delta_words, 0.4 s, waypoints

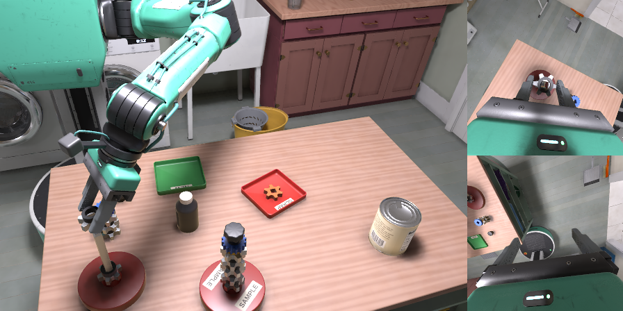R -686 328 510, 0 100 0, -99 0 -17, 110. L -237 523 449, -44 85 -30, -56 0 83, 48. Base. Camera 737, 1 65 76, 100 -2 0

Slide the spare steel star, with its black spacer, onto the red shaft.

R right 0 L down 6 near 3 tipnear 1 close 10 B500500500
